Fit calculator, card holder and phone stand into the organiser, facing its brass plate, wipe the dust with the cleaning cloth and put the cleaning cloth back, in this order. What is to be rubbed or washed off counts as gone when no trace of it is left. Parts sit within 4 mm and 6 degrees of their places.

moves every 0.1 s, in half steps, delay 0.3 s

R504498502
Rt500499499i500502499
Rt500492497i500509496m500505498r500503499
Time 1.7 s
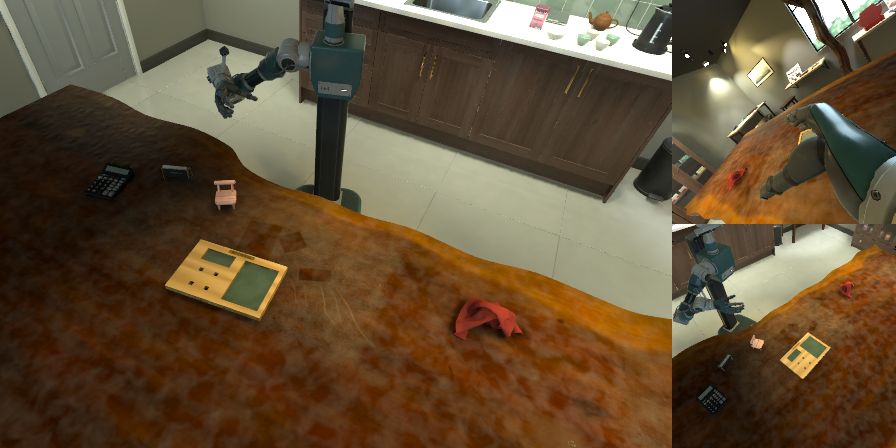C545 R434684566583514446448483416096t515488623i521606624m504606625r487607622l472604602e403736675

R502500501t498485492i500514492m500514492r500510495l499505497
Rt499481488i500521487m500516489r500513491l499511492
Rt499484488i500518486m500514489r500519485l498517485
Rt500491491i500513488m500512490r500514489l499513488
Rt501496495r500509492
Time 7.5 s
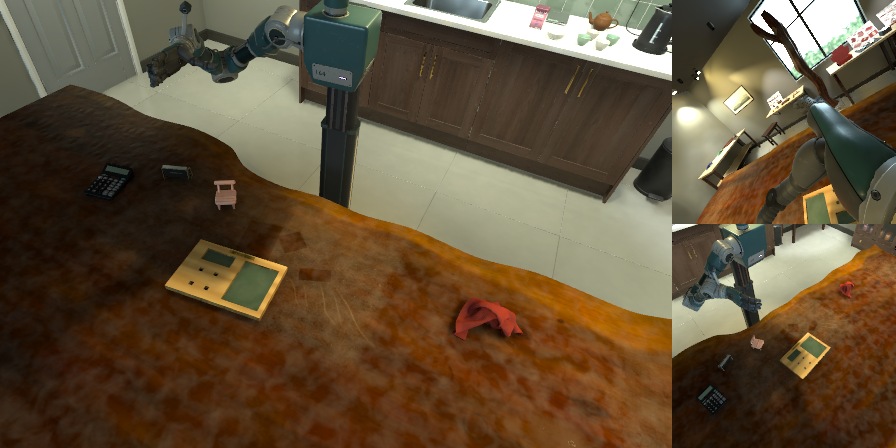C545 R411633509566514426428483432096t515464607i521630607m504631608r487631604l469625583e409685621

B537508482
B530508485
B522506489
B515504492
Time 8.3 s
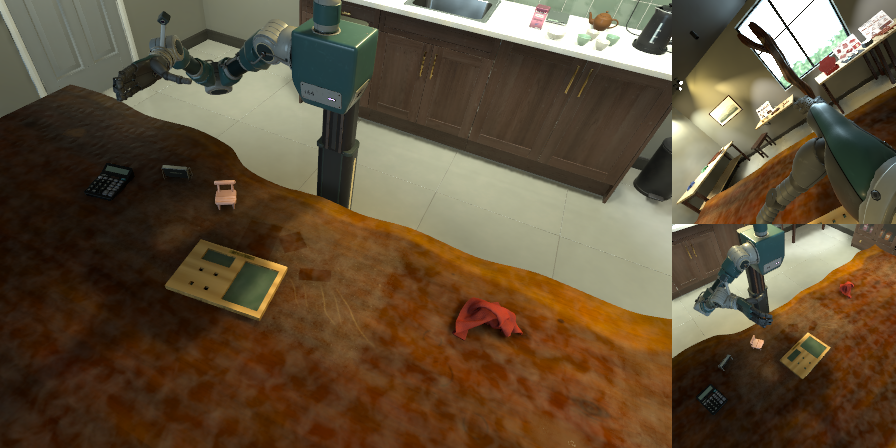C545 R399633491559514420422483439096t515464607i521630607m504631608r487631604l469625583e408685604

hold
hold
R490514509506504501500
R477532518513508501500i500498501m500499500r500499501l501499501
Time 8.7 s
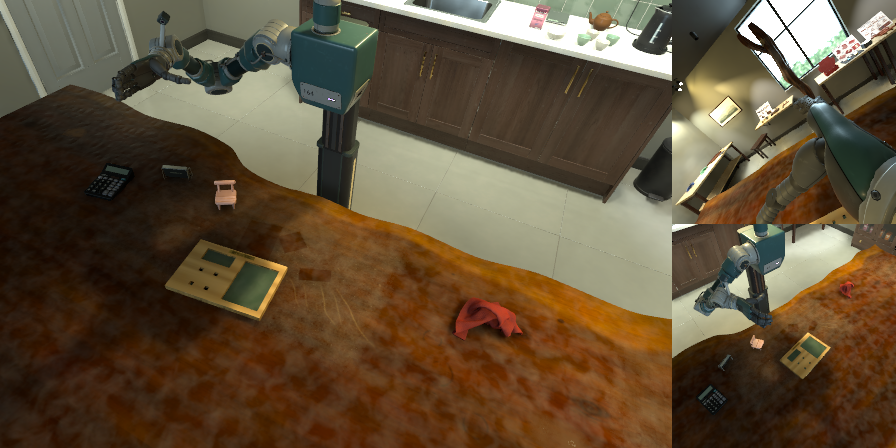C545 R399633491559514420422483440096t515464607i521630607m504631608r487631604l469625583e408685604

R461554531521514502500t500501501i500499501m500499501
R449568537526516505500t500501500m501500500r500498501l500499502
R441576542528518506500t500503502i500498501m500499500
R438580543531520505500t500501501i500498501m500498501r500499501l500499501
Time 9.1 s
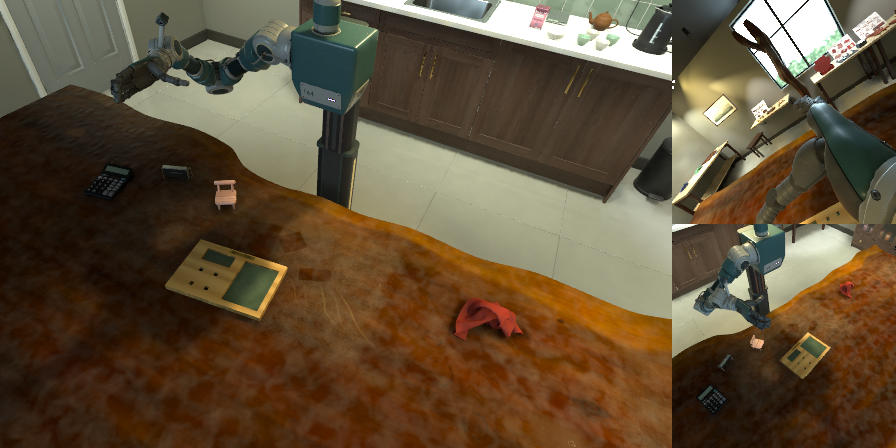C545 R396636492557517419421486441096t515464607i521630607m504630608r487631605l469625583e409685606

R438580543533520505500t500503502i500497502
R438580543533520505500t500500501i500499501r500499501l501500500
R438582543531520505500t500502502i500499501l500501499
R438582543531520505500t500508505i500496502m500498501r500498502l500501499
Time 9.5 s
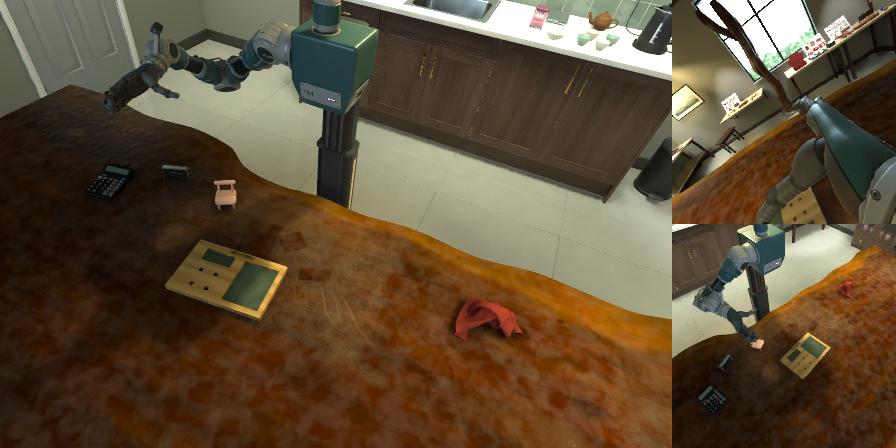C545 R382654501544537418413495451096t515466608i521627609m504629609r487629606l470622587e415685614

R437582540533520505500t500501500i500500501m500501500
R437580540533520505500t500505503i500497502m500499501l500499501e497478518
R437582540533520505500t500497499i500501500m500499502
R437582540533520505500t500500501i500498501m500499501r500499501l500499501
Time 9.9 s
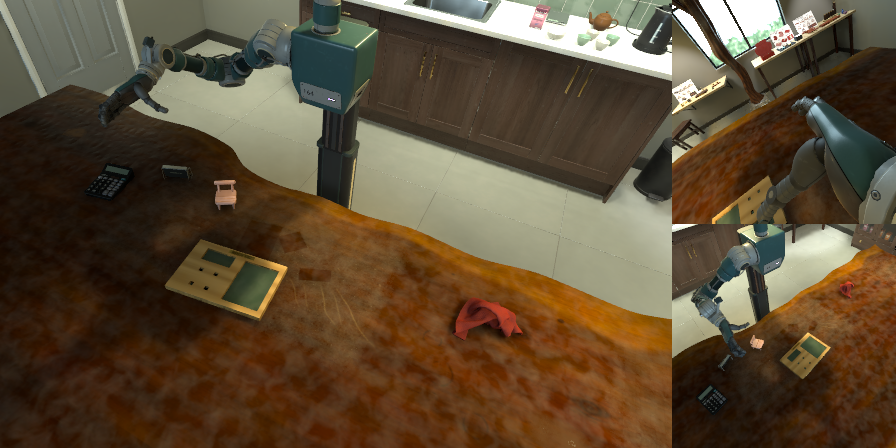C545 R368671511532555423407502463096t515471612i521624611m504627610r487627608l470622587e418683618

R438582538533520505500t500507504i500495503m500497501
R438582538531520505500t500499500i500500501m500499500r500498501
R437582540531520505500t500502502i500499501m500498501
R437582540533520505500t500496498i500502499m500500501r500499501l500499501e477482492
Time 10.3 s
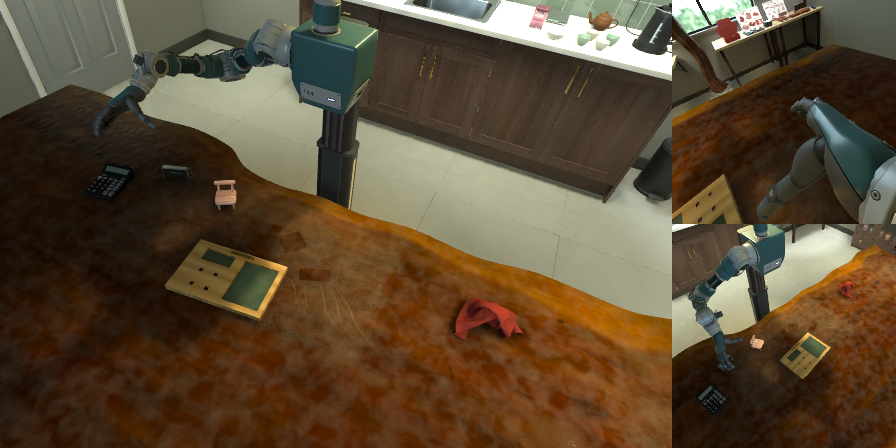C545 R356687518521570432403505475096t515470612i521624612m504627611r487627608l470621588e417680620

R437582540533520505500t500499500i500499501m500501500l501499501e472482488
R437582540532520507500t500505502i500495502m500499500r500499501l501498502e470484483
R435582539532522507500t500499499i500499500m500501500
R436580538533522505500t500504502i500498501m500499501r500498501
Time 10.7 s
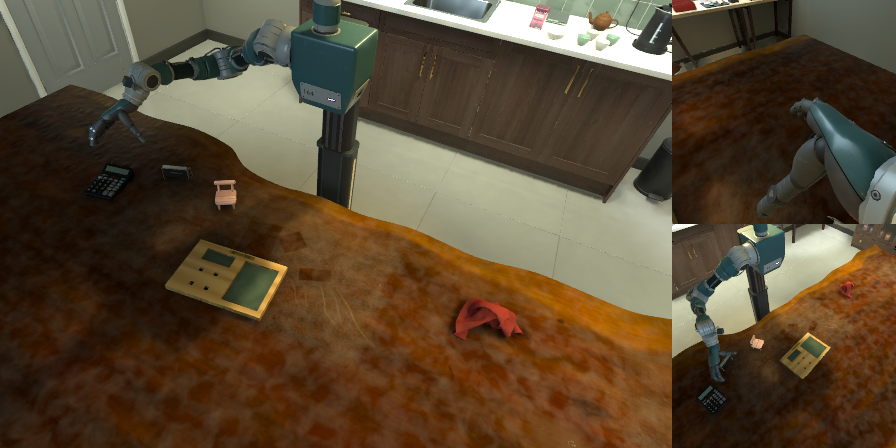C545 R341706528510586449401507492096t515472614i521623613m504625612r488625610l470621589e412677618

R435580539533520505500t500497498i500502499
R435576539533520505500t500499500r500499501l500499501
R436568538532520507500t500509504i500495502m500497501r500499501e462500447
R443558532530518506500t500499500i500502499m500499501e466504444
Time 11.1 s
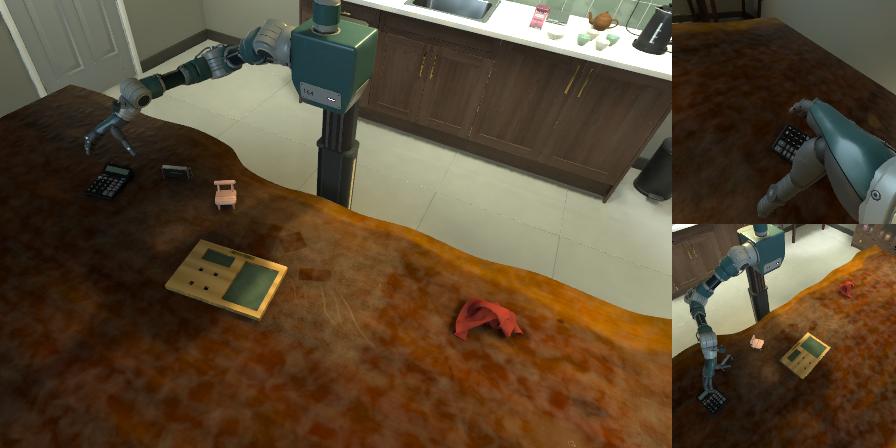C545 R327724537501595468400504507096t515474615i521620614m504625613r488623611l471619590e405675612

R457542525522514505500t500508504i500496503m500497502
R472526519516510503500t500494497i500503499m500500501
R487510510t500503501i500499500
R498502504504502502500t500494497i500503499m500500501
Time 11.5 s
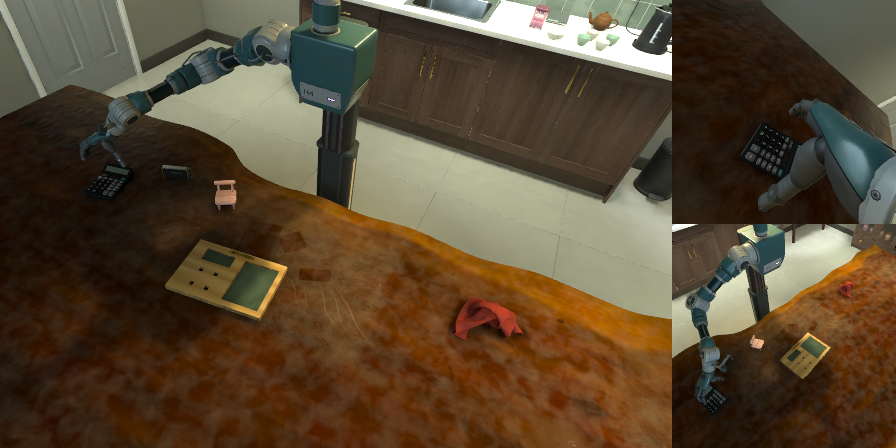C545 R314738545495599489402498520096t515476616i521620614m504623614r488622612l471618591e399676602

hold
hold
hold
hold
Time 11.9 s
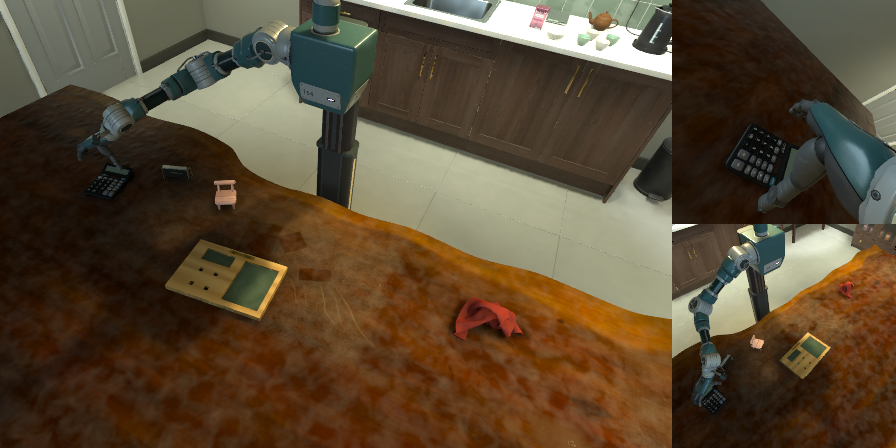C545 R311741547494600495403496524096t515475616i521621615m504622615r488622612l471618591e398677600

hold
R506496501
hold
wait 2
R498514510
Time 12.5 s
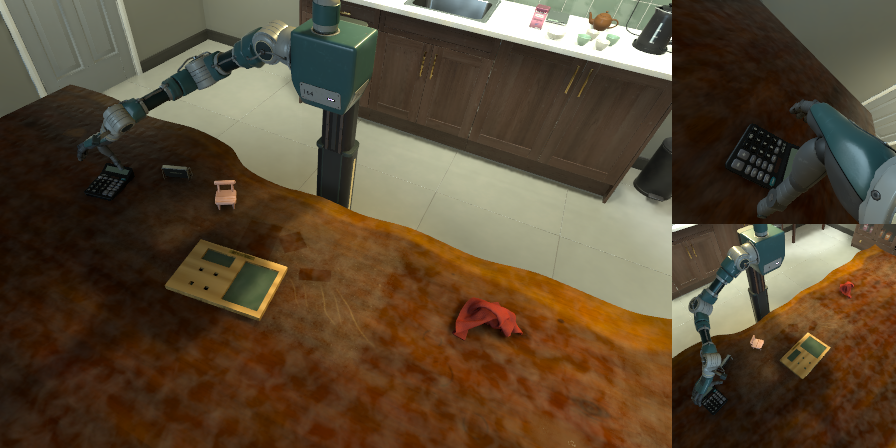C545 R311741547494600495403496524096t515472614i521622615m504622616r488622612l471618591e399677600

R494534519
R491554526
R490564528499502502500
R493568521
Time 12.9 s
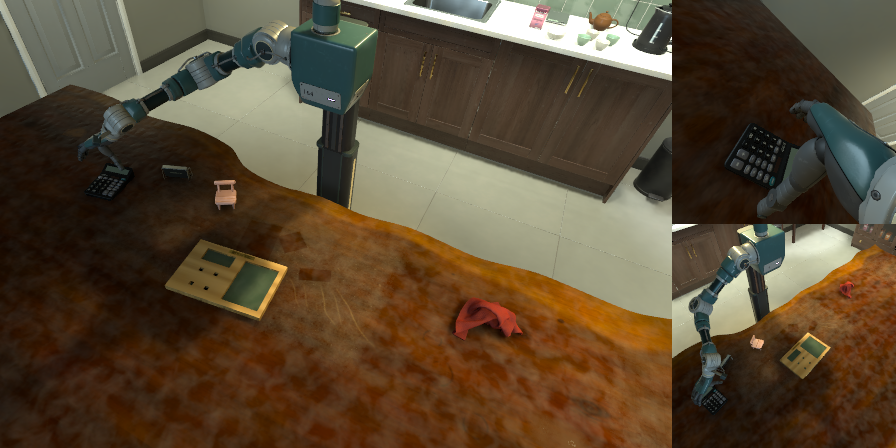C545 R310744549494600495403496524096t515472614i521622615m504622616r488622612l471618591e399678599

R496564509
R500554500
R501546498
R501536498
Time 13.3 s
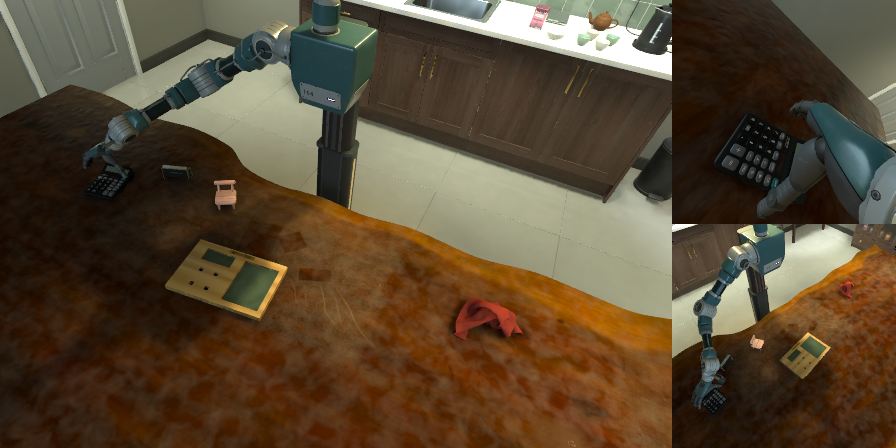C545 R308757553494600494403496525096t515472614i521622615m504622616r488622612l471618591e401684594

R503530499
R502516501
R504506502
hold
